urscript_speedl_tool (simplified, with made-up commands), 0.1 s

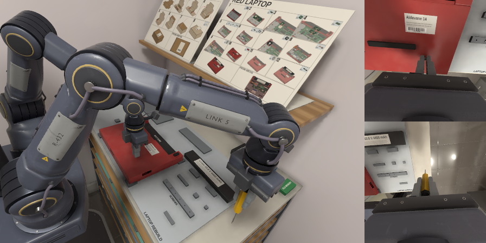R 189 417 303, 0 100 0, 59 0 -81, 16. L -127 552 581, 0 100 0, 58 0 -81, 5. Base. Camera 620, 5 55 83, 100 -10 0

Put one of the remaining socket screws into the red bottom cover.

right: speedl(in_tool([0.000, 0.000, 0.000, 0.00, 0.00, 0.00]), a=5)
right: rq_move(255)
left: speedl(in_tool([0.000, -0.004, 0.006, 0.02, -0.02, 0.00]), a=5)
left: rq_move(254)
set_base([0.000, 0.000, 0.00])
